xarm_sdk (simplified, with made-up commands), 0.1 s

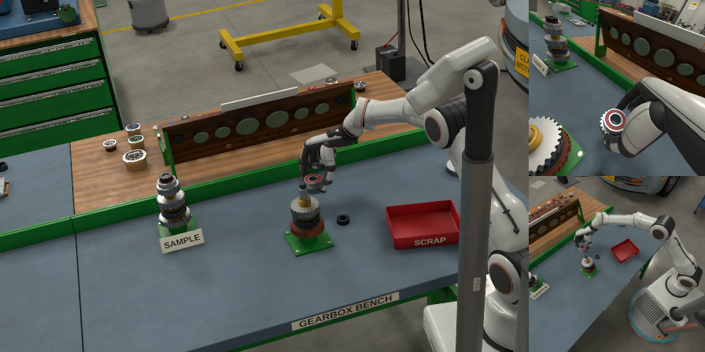R 729 372 109, -19 28 -94, 83 55 0, 39, tips 21 25 176, 21 107 178, 9 64 89, -14 60 79, -31 60 72. Base. Camera -1033 524 1249, 85 0 -53, -8 -99 -12
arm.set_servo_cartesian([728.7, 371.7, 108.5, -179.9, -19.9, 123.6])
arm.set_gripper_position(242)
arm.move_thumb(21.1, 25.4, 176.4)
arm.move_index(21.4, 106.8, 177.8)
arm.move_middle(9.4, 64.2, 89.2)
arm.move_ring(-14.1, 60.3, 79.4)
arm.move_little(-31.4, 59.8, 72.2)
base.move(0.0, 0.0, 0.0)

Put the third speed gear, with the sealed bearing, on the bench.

arm.set_servo_cartesian([732.4, 370.1, 59.0, -180.5, -19.8, 122.4])
arm.set_gripper_position(148)
arm.move_thumb(24.6, 65.4, 166.0)
arm.move_index(26.3, 67.2, 166.7)
arm.move_middle(9.5, 64.2, 89.1)
arm.move_ring(-14.3, 60.6, 79.0)
arm.move_little(-30.9, 59.8, 72.2)
base.move(0.1, 0.1, 0.0)
